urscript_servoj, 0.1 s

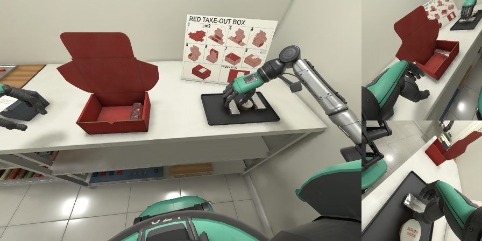R joints 31 58 -13 95 96 -89 -72, 469 -325 52, 11 -1 -99, 7 100 0, 48, tips 15 15 124, 21 79 125, 4 78 126, -12 79 122, -28 81 110. L joints 4 57 29 115 92 -87 -15, 417 348 152, -3 -23 -97, -83 55 -11, 41, tips 14 -19 125, 21 -75 126, 4 -75 125, -12 -75 122, -28 -76 109. Torso joints 246. Base. Head -11 46. Camera 131 -15 430, 59 -13 -79, -18 -98 2
servoj([0.5481, 1.0208, -0.2232, 1.6603, 1.6686, -1.5505, -1.2548]) # right
rq_move(127) # right
set_thumb([0.015, 0.015, 0.124]) # right
set_index([0.021, 0.079, 0.125]) # right
set_middle([0.004, 0.078, 0.126]) # right
set_ring([-0.012, 0.079, 0.122]) # right
set_little([-0.028, 0.081, 0.110]) # right
servoj([0.0722, 0.9922, 0.5048, 2.0049, 1.6055, -1.5165, -0.2644]) # left
rq_move(147) # left
set_thumb([0.014, -0.019, 0.125]) # left
set_index([0.021, -0.075, 0.126]) # left
set_middle([0.004, -0.075, 0.125]) # left
set_ring([-0.012, -0.075, 0.122]) # left
set_little([-0.028, -0.076, 0.109]) # left
set_torso([0.246])
set_base([0.000, 0.000, 0.0000])
set_head([-0.1852, 0.7967])

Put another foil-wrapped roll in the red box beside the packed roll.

servoj([0.5081, 1.0103, -0.2276, 1.6497, 1.6518, -1.5158, -1.2879]) # right
set_index([0.021, 0.078, 0.125]) # right
set_ring([-0.012, 0.080, 0.122]) # right
set_little([-0.028, 0.081, 0.109]) # right
set_thumb([0.015, -0.019, 0.125]) # left
set_index([0.021, -0.075, 0.125]) # left
set_little([-0.028, -0.077, 0.109]) # left
set_base([0.000, 0.000, -0.0002])
set_head([-0.1875, 0.7973])
